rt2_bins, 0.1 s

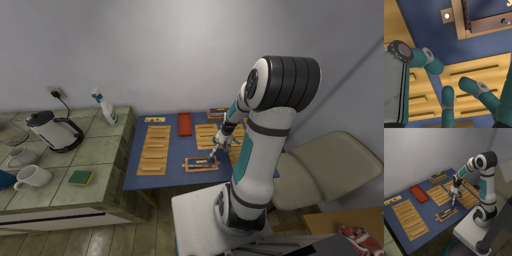R 416 -124 106, 0 2 -100, 97 24 0, 29, tips 0 -22 132, 112 -37 129, 13 18 132, -14 18 132, -110 -36 132. Base. Camera 16 167 844, 62 -16 -77, -24 -97 0

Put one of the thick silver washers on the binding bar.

0 130 111 128 128 129 142 209 128 128 128 128 128 128 128 128 128 128 128 128 128 128 128 128 128 128
